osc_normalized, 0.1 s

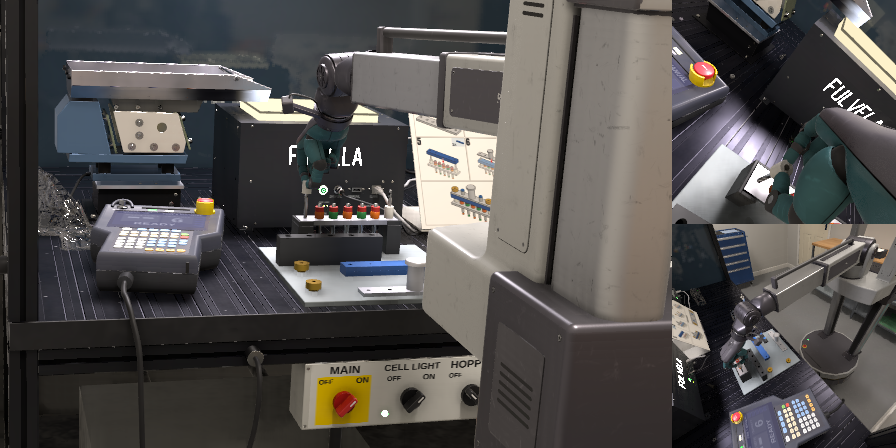R 857 138 117, -8 2 -100, 100 0 -8, 0, tips 18 35 104, 19 60 104, 7 33 70, -8 28 65, -16 31 56. Base. Camera -930 640 509, 93 -29 -23, -28 -96 6

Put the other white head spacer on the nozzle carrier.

[0.000, 0.000, -0.031, 0.000, 0.000, 0.000, 1.00, 0.000, 0.000, 0.000, 0.000, 0.000, 0.000, 0.000, 0.000, 0.000, 0.000, 0.000, 0.000, 0.000, 0.000, 0.000, 0.000, 0.000, 0.000]
